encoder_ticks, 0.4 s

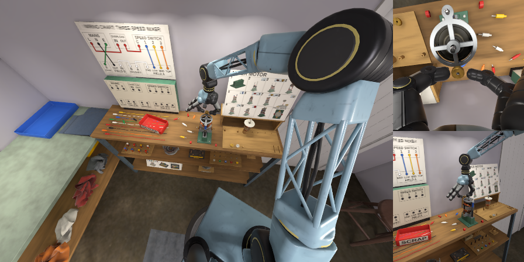R joints -26 34 28 95 -19 55 -43, 552 499 185, 0 0 -100, -24 97 0, 30, tips 0 -28 157, 30 124 157, 0 26 160, -30 124 157. Torso joints 530. Camera 14 242 805, 50 31 -81, 53 -85 0
1756,2439,2369,3128,1833,2677,1556,30,0,-28,157,30,124,157,0,26,160,-30,124,157,530

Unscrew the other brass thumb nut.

1677,2421,2259,3127,1905,2667,1956,30,0,-28,158,30,124,158,0,26,160,-30,124,157,530
